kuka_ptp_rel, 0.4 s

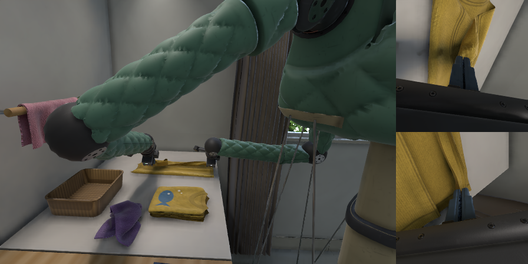R joints 11 12 -53 101 -29 -97 1, 611 -16 37, 55 -43 -71, 52 -49 70, 2. L joints 31 53 -63 98 52 -28 93, 751 268 66, 53 -46 -72, 54 -47 70, 1. Torso joints 936. Base. Camera -176 723 494, 75 -61 -25, -63 -78 3

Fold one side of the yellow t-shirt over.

R: PTP_REL {A1 -0.21, A2 0.01, A3 -0.36, A4 -0.63, A5 -0.70, A6 0.87, A7 0.85}
R: GRIP(0.0)
L: PTP_REL {A1 -1.11, A2 -0.53, A3 -0.46, A4 -2.09, A5 0.89, A6 2.84, A7 -1.95}
L: GRIP(0.2)
